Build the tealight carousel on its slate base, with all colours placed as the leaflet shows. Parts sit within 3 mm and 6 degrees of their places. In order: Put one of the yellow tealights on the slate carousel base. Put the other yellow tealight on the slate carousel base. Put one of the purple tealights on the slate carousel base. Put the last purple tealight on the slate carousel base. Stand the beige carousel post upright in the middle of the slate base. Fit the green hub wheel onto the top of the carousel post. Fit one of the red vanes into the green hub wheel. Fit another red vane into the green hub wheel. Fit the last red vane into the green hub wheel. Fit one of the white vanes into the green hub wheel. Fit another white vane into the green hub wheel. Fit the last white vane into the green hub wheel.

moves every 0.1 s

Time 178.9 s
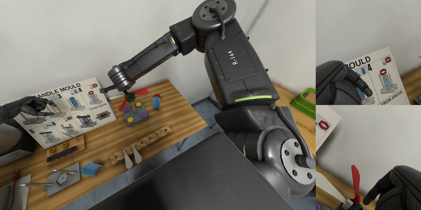C554 R457598342497600508467492594008t512525605i513554605m505537562r491533555l482533550e535524330 L388589308554582521527507404016t513481605i513440606m505464562r491467556l482467550e376570203 E473554

R523510474503474497500
R522515475502474498500
R521518475502475498500
R521519474502475498500
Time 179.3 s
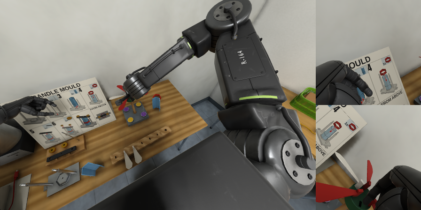C554 R463601335497599510444490582008t512525605i513554605m505537562r491533555l482533550e544525331 L388589308554582521527507404016t513481605i513440606m505464562r491467556l482467550e375570203 E473554

R519520473502475497500e524519504
R518521473502474497500e525525504
R515521473502474498500e524526504
R513522472502474498500e521527503
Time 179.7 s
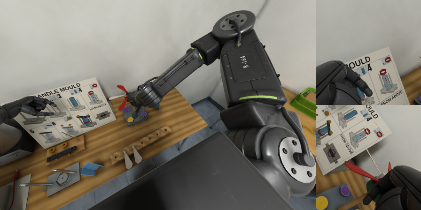C554 R470609325497599512420490560008t512525605i513554605m505537562r492533555l482533550e552532332 L388589308554582521527507404016t513481605i513440606m505464562r491467556l482467550e375570203 E473554

R510521471502475498500e515527502
R508522471502475498500e512524502
R506521471502475498500e508524501
R503521470502474498500e504520502
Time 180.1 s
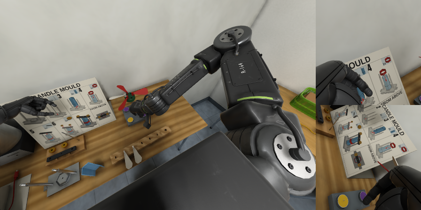C554 R472616316496599514407491534008t512525605i513554605m505537562r492533555l482533550e556540333 L388589308553582521527507404016t513481605i513440606m505464562r491467556l482467550e375570203 E473554

R501521470503474498500
R498521469503474498500
R496521470502475498500
R494520469502475498500
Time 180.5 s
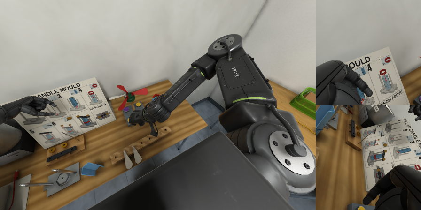C554 R471623306494599516400493505008t512525605i513554605m505537562r492533555l482533550e553545334 L388589308553582521527507404016t513481605i513440606m505464562r491467556l482467550e375570203 E473554

R493520470502475498500
R492520470502474498500
R492521471502474498500e467501502
R492521472502474498500
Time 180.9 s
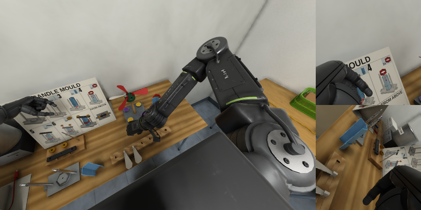C554 R469630297492598517403496476008t512525605i513554605m505537562r491533555l482533550e545547335 L388589308553582521527507404016t513481605i513440606m505464562r491467556l482467550e375571203 E473554

R492524472503476498500
R491528473502479498500
R492527477502485498500
R494522485501491499500
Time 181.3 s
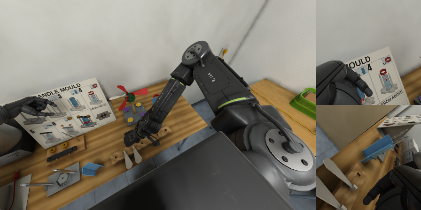C554 R466639288490598517412499453008t512525605i513554605m505537562r492533555l482533550e533551334 L388589308553582521527507404016t513481605i513440606m505464562r491467556l482467550e376571203 E473554

R497514492
hold
hold
hold
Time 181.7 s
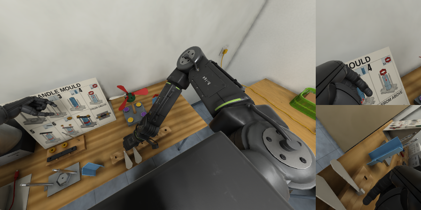C554 R464643286490598517413500450008t512525605i513554605m505537562r491533555l482533550e530554334 L388589308553582521527507404016t513481605i513440606m505464562r491467556l482467550e376571203 E473554

hold
hold
Re512512501
Re524524501
Re533536499
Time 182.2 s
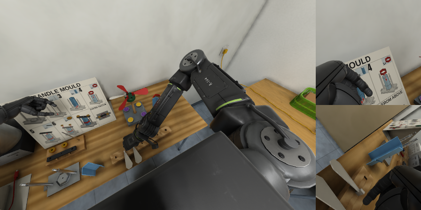C554 R464642286490598517413500450008t512525605i513554605m505537562r492533555l482533550e533557334 L388589308554582521527507404016t513481605i513440606m505464562r491467556l482467550e376571203 E473554

Re536542495
Re537546491
Re536549486
Re535550482
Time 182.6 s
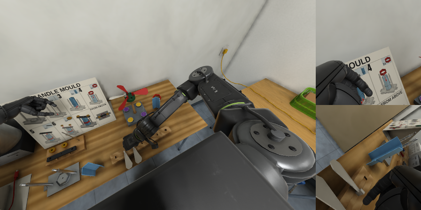C554 R464642286490598517413500450008t512525605i513554605m505537562r492533555l482533550e544571331 L388589308554582521527507404016t513481605i513440606m505464562r491467556l482467550e375570203 E473554

Re532549478
Re523536482
R502500500
hold
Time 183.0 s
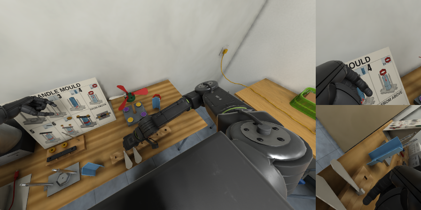C554 R464642286490598517413500450008t512525605i513554605m505537562r492533555l482533550e552584326 L388589308553582521527507404016t513481605i513440606m505464562r491467556l482467550e375571203 E473554

hold
hold
hold
R500505500
R499512502
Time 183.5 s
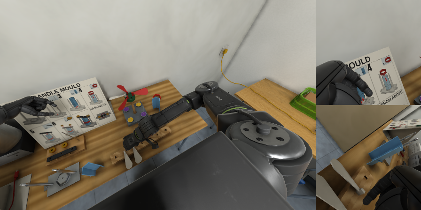C554 R464643286490598517413500450008t512525605i513554605m505537562r492533555l482533550e553585325 L388589308553582521527507404016t513481605i513440606m505464562r491467556l482467550e375571203 E473554

R498520503
R498524504t500504500i500497500
R499522503t500506500i500495500
R499516502t500506500i500494500
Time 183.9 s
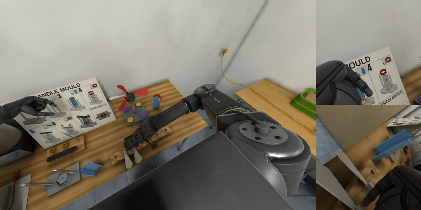C554 R463650288490598517413500450002t512529605i513551606m505537562r492533555l482533550e552587324 L388589308553582521527507404016t513481605i513440606m505464562r491467556l482467550e375571203 E473554

R500509501t500506500i501494500
Rt500506500i501494500
Rt500506499i501494499
Rt501504498i501495498
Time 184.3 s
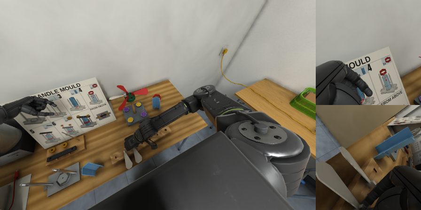C554 R463652288490598517413500450000t512532605i514547606m505537562r491533555l482533550e552588323 L388589308553582521527507404016t513481605i513440606m505464562r491467556l482467550e375571203 E473554

Rt501507497i501492497m500500497r500501498l500500498
Rr500500497
Rt501509497i501492497l501500498
Rm500500497r500500498l501500498
hold
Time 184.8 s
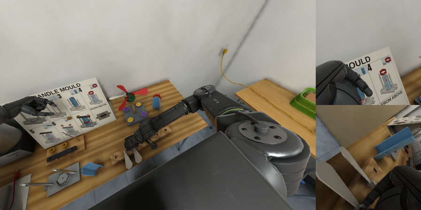C554 R463652288490598517413500450000t513533604i514546606m505537559r492533552l482533548e552588323 L388589308554582521527507404016t513481605i513440606m505464562r491467556l482467550e375571203 E473554

Rt501508498m500500497r500500498l500500498
R501498499
R501496499
R501491499m500500498r500501499l500501499
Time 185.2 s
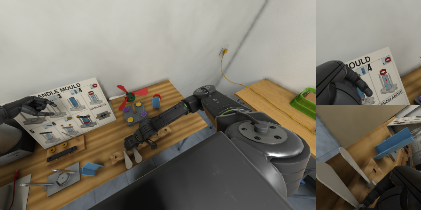C554 R463651288490598517413500450000t513533605i514546606m505537556r492533550l482533546e552588323 L388589308554582521527507404016t513481605i513440606m505464562r491467556l482467550e375571203 E473554

R501486500
R501481500500499500500
R501477500
R502469501r500501499l500500499
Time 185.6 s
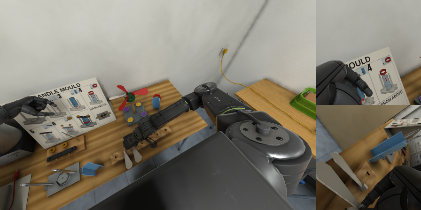C554 R463645288490598517414500450000t513533605i514546606m505537555r492534550l482534545e552586325 L388589308554582521527507404016t513481605i513440606m505464562r491467556l482467550e375571203 E473554

R503459504501499501500
R506448510501498502500
R510440517503496503500
R514438526504494503500
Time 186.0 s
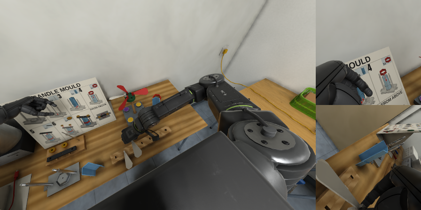C554 R465629292487597519415499447000t513533605i514546606m505537555r492535549l482534544e555577328 L388589308554582521527507404016t513481605i513440606m505464562r491467556l482467550e376571203 E473554

R516440534504493504500
R514445542504493504500
R510450550504494504500
R503456556504494504500
